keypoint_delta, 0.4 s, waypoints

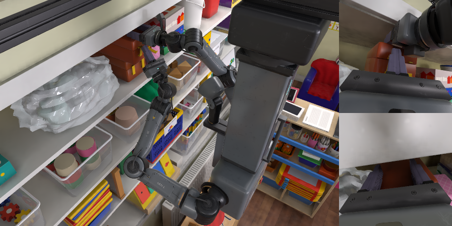R -162 582 1150, -85 -1 52, 52 0 85, 66. L -114 634 1078, -46 -64 61, 80 0 60, 0. Base. Camera 2695, -1 69 73, 100 1 0

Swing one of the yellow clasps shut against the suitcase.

R495514503503511503499511496 L496501502500500500500500500 B500500500
